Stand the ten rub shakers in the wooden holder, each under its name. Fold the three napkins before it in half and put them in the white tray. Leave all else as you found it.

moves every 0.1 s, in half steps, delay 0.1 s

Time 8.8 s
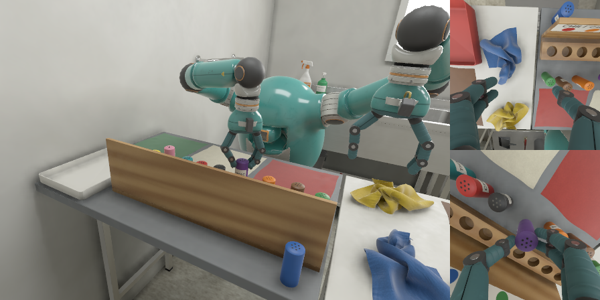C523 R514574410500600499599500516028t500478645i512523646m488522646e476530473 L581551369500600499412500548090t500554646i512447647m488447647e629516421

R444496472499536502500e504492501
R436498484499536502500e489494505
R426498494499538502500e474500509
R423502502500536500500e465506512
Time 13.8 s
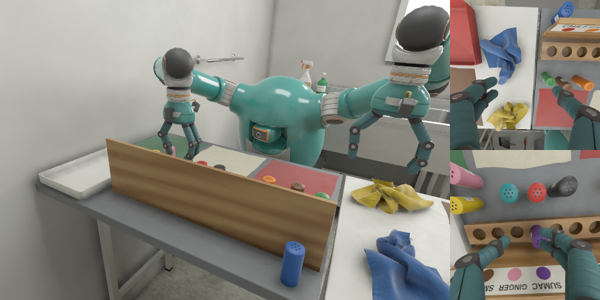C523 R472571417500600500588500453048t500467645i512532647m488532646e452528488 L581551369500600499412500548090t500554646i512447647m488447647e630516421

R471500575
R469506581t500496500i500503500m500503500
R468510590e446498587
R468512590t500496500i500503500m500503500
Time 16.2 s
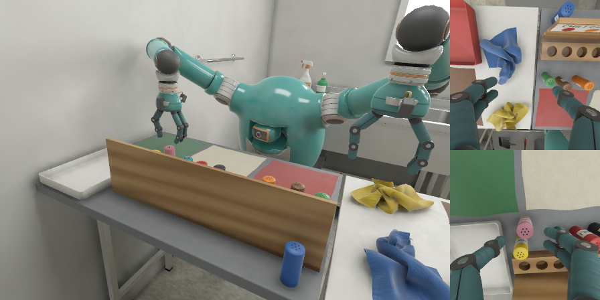C523 R458574456500600500588500452061t500460645i512539646m488538646e437512527 L581551369500600499412500548090t500554646i512447647m488447647e630516421

hold
R499506502t500502500i500499500m500499500
R497516500t500505500i500496500m500496500
R497524500t500502500i500499500m500499500
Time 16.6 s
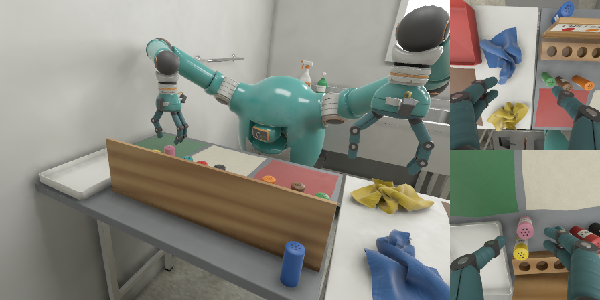C523 R458575456500600500588500452060t500461645i512539647m488538646e436512527 L581551369500600499412500548090t500554646i512447647m488447647e630516421

R497528500t500506500i500495500m500495500
R499528502t500502500i500499500m500499500
R499526502t500506500i500495500m500495500
R500522500t500501500i500499500m500499500
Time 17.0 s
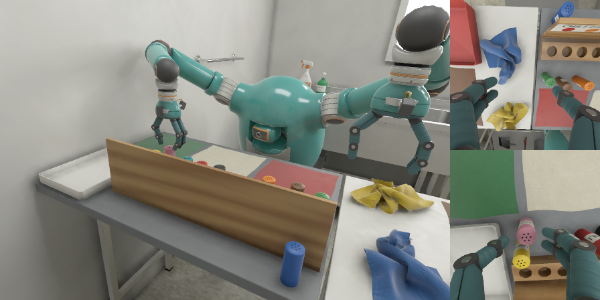C523 R457581456500600500588500452052t500466645i512535647m488535646e435514527 L581551369500600499412500548090t500554646i512447647m488447647e630516421

R500518500t500506499i500495499m500495499
R500510500t500498500i500499500m500501500
R500504500m500501500
Ri500501501m500502501
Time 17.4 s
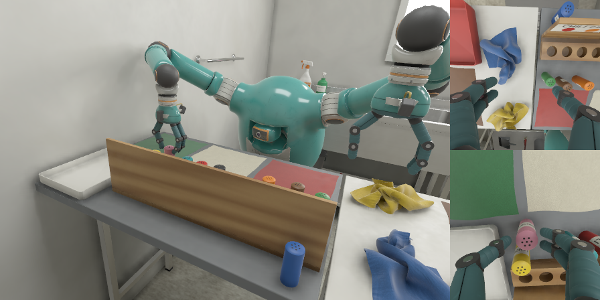C523 R457585456500600500588500452047t500468645i512532646m488532646e435516526 L581551369500600499412500548090t500554646i512447647m488447647e630516421

Rt500509500i500492500m500492500
Rt500511500i500488500m500489500
Rt500511500i500488500m500488500
Rt500501500i500499500m500499500
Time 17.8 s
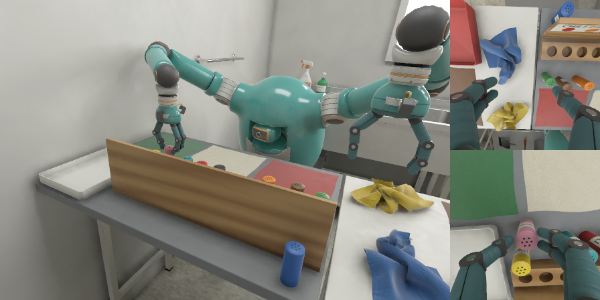C523 R457585456500600500588500452034t500475645i512525647m488526646e435516526 L581551369500600499412500548090t500554646i512447647m488447647e630516421

Rt500503499i500497499m500498499
Rt500508497i500494498m500495498
Rt500514496i500489497m500490497
hold
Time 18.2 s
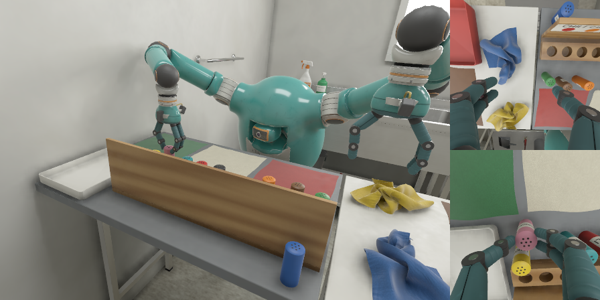C523 R457585456500600500588500452029t500477644i512523646m488523646e435516526 L581551369500600499412500548090t500554646i512447647m488447647e630516421

Rt500511497m500491498
Rm500490498
hold
hold
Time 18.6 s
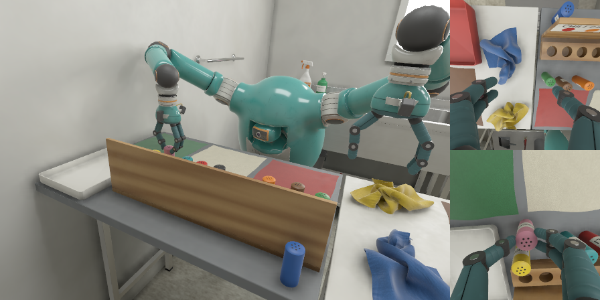C523 R457585456500600500588500452027t500478645i512522646m488523646e435516526 L581551369500600499412500548090t500554646i512447647m488447647e630516421

R502488497
R503478495
R507468493
R508464489
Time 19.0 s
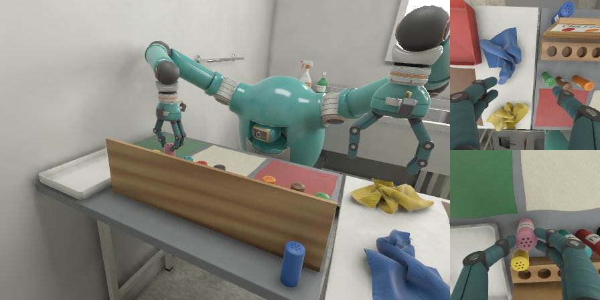C523 R458582455500600500588500452027t500478645i512522646m488523646e435515526 L581551369500600499412500548090t500554646i512447647m488447647e630516421

R510466473
R512470455
R515476437
R515482427
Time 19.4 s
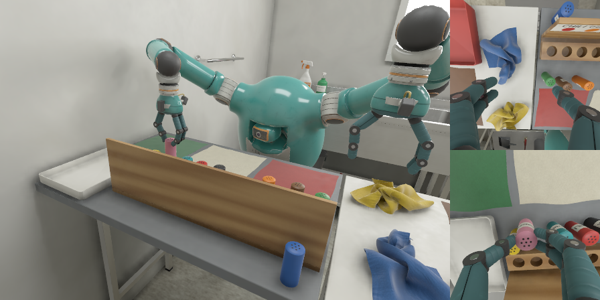C523 R460574448500600500588500452027t500478645i512522646m488523646e438513521 L581551369500600499412500548090t500554646i512447647m488447647e630516421

R510488421499498502500
R505494417499496502500e541504429
R502496421e544506431
R501498427499498502500 L500500500
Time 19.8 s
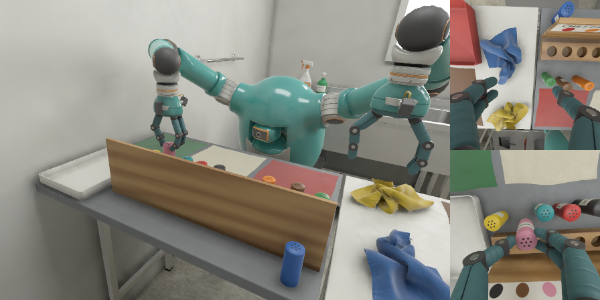C523 R462572431500600500588500453027t500478645i512522646m488523646e446513505 L581551369500600499412500548090t500554646i512447647m488447647e630516421

R502502438499498502500
R504506449
R503510458
R504512463
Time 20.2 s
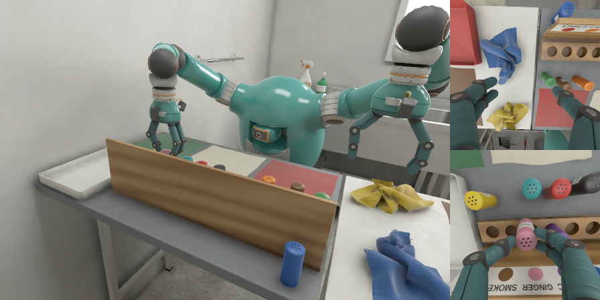C523 R463572418500600500589500454027t500478645i512522646m488523646e454517493 L581551369500600499412500548090t500554646i512447647m488447647e630516421

R504510473
R503506482
R500504493
hold
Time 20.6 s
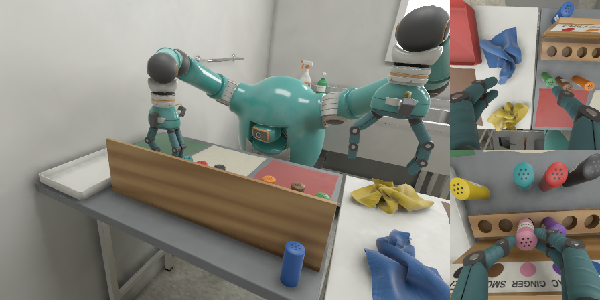C523 R463575413499600500589501454027t500478645i512522646m488523646e458520487 L581551369500600499412500548090t500554646i512447647m488447647e630516421

hold
R500498500
hold
R502500497
R501504496
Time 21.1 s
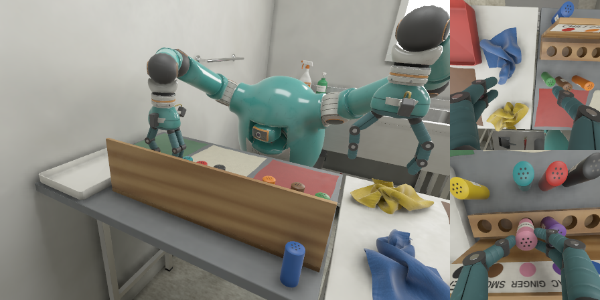C523 R463575412499600500589501454027t500478645i512522646m488523646e458520487 L581551369500600499412500548090t500554646i512447647m488447647e630516421

R500510497
R501514498
R502520501
R500524500e497502505
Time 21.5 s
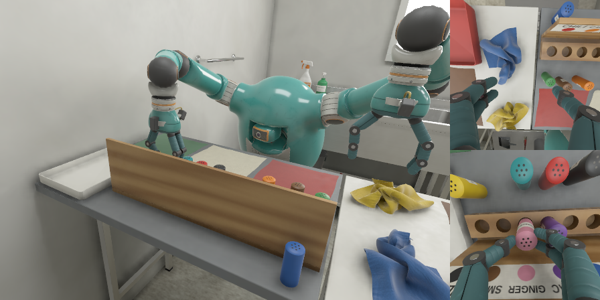C523 R464577412499600500589501454027t500478645i512522646m488523646e459521486 L581551369500600499412500548090t500554646i512447647m488447647e630516421

R500520500498500499500
R500514500
hold
R500502500
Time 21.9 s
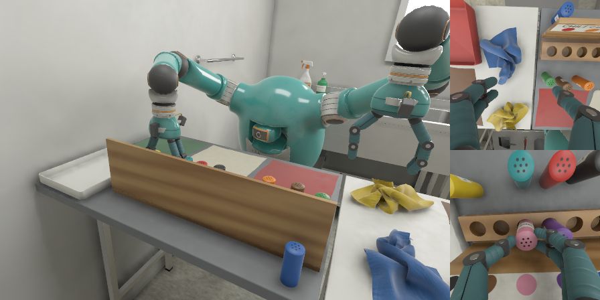C523 R463581412500600499589500454027t500478645i512522646m488523646e458522487 L581551369500600499412500548090t500554646i512447647m488447647e630516421

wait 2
Rt500506499i500496499m500495499
Rt500500501i500499500m500499500
Rt500499500i500502500m500502500
Rt500498499i500503500m500503500
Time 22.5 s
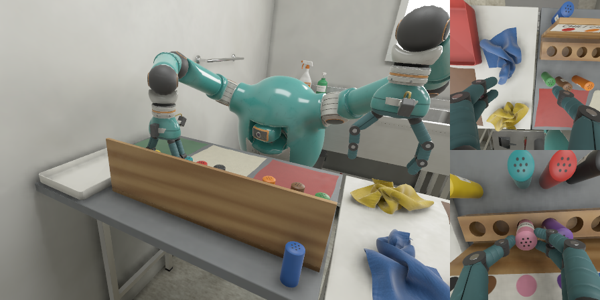C523 R463581412500600499589500454029t500477646i512522646m488523646e458522487 L581551369500600499412500548090t500554646i512447647m488447647e630516421

Rt500497499i500504500m500504500
hold
Rm500501500
Rt500498500
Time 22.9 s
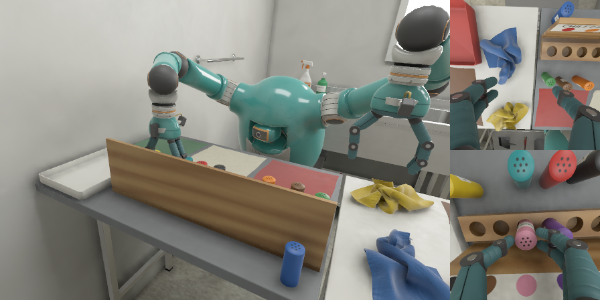C523 R463581412500600499589500454036t500474645i512526647m488527647e458522487 L581551369500600499412500548090t500554646i512447647m488447647e630516421

Ri500501500
Rm500501500
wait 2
R500490500t500499501i500501500
R500476500t500498501m500501500
R500468500i500501500
R502468501i500502500m500502500
